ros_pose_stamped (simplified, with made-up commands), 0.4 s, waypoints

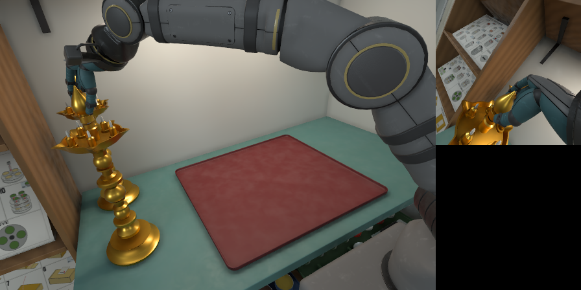R 503 455 1262, 21 35 -91, 85 39 35, 26, tips 11 12 105, 14 63 105, 6 37 59. Base. Camera -20 394 1378, 82 -33 -47, -42 -90 -10
pose: {position: {x: 0.5025, y: 0.4555, z: 1.2615}, orientation: {x: 0.510, y: 0.835, z: 0.208, w: 0.001}}
gripper: {position: 0.0258}
thumb: {thumb_x: 0.0115, thumb_y: 0.0117, thumb_z: 0.1049}
index: {index_x: 0.0141, index_y: 0.0627, index_z: 0.1055}
middle: {middle_x: 0.0056, middle_y: 0.0374, middle_z: 0.0591}
base: {forward: 0.0000, left: 0.0000, turn_left: 0.000}

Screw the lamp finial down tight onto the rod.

pose: {position: {x: 0.5026, y: 0.4553, z: 1.2614}, orientation: {x: 0.510, y: 0.835, z: 0.208, w: 0.001}}
gripper: {position: 0.0117}
thumb: {thumb_x: -0.0032, thumb_y: 0.0224, thumb_z: 0.1050}
index: {index_x: 0.0276, index_y: 0.0518, index_z: 0.1051}
middle: {middle_x: 0.0056, middle_y: 0.0374, middle_z: 0.0588}
base: {forward: 0.0000, left: -0.0001, turn_left: 0.000}
